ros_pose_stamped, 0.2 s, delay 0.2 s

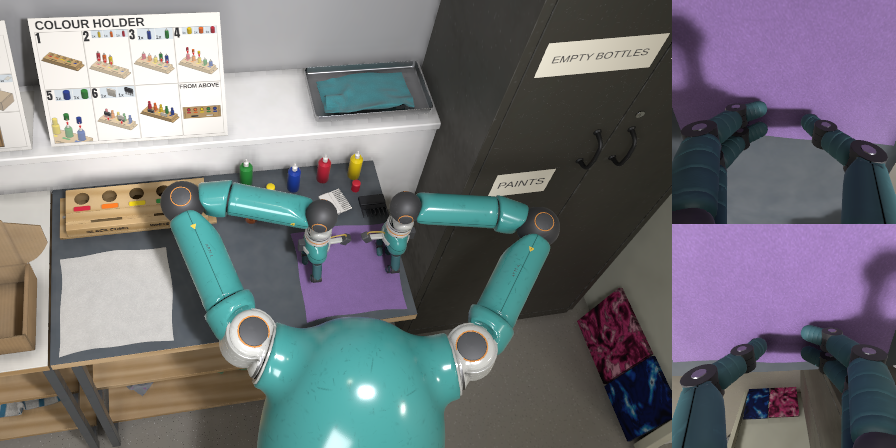R 413 -87 24, 1 1 -100, 97 22 2, 33, tips 0 -26 146, 12 24 147, -12 24 147. L 374 100 22, 1 1 -100, -98 -22 -1, 33, tips 0 26 146, 12 -24 147, -12 -24 147. Base. Camera -498 188 1526, 55 -8 -83, 2 -99 11
right_pose: {position: {x: 0.4133, y: -0.0873, z: 0.0240}, orientation: {x: 0.624, y: 0.782, z: 0.009, w: 0.002}}
right_gripper: {position: 0.0329}
right_thumb: {thumb_x: 0.0000, thumb_y: -0.0256, thumb_z: 0.1456}
right_index: {index_x: 0.0115, index_y: 0.0244, index_z: 0.1468}
right_middle: {middle_x: -0.0115, middle_y: 0.0244, middle_z: 0.1469}
left_pose: {position: {x: 0.3740, y: 0.1000, z: 0.0221}, orientation: {x: -0.780, y: 0.626, z: -0.001, w: 0.008}}
left_gripper: {position: 0.0327}
left_thumb: {thumb_x: 0.0000, thumb_y: 0.0256, thumb_z: 0.1457}
left_index: {index_x: 0.0115, index_y: -0.0245, index_z: 0.1470}
left_middle: {middle_x: -0.0115, middle_y: -0.0239, middle_z: 0.1472}
base: {forward: 0.0000, left: 0.0000, turn_left: 0.000}

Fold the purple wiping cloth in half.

right_pose: {position: {x: 0.4134, y: -0.0873, z: 0.0157}, orientation: {x: 0.624, y: 0.781, z: 0.009, w: 0.003}}
right_gripper: {position: 0.0330}
right_thumb: {thumb_x: 0.0000, thumb_y: -0.0248, thumb_z: 0.1455}
right_index: {index_x: 0.0115, index_y: 0.0246, index_z: 0.1467}
right_middle: {middle_x: -0.0115, middle_y: 0.0241, middle_z: 0.1469}
left_pose: {position: {x: 0.3739, y: 0.0997, z: 0.0147}, orientation: {x: -0.780, y: 0.626, z: -0.002, w: 0.008}}
left_gripper: {position: 0.0328}
left_thumb: {thumb_x: 0.0000, thumb_y: 0.0253, thumb_z: 0.1457}
left_index: {index_x: 0.0115, index_y: -0.0242, index_z: 0.1469}
left_middle: {middle_x: -0.0115, middle_y: -0.0245, middle_z: 0.1472}
base: {forward: 0.0001, left: -0.0001, turn_left: 0.000}
